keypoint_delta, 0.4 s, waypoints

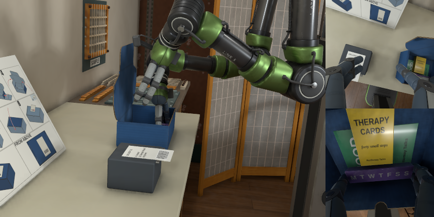R 20 375 1235, 14 99 -2, 11 0 99, 126, tips 0 -78 143, 12 76 145, -12 76 146. L -39 207 990, -40 91 5, -4 -7 100, 73, tips 0 46 145, 12 -45 147, -12 -45 146. Base. Camera 1209, 1 24 97, 100 -6 0

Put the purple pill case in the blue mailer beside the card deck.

R499503500500500505499500496t500513505i500492503m500487504 L500500500500500504500500496t500500500i500500500m500500500 B500500500
